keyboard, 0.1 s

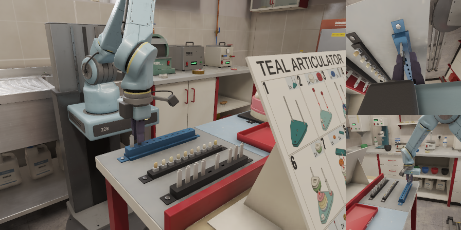R -83 233 526, 0 100 0, -61 0 79, 13. Base. Camera 283, 0 32 95, 100 -1 0

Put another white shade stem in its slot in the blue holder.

-
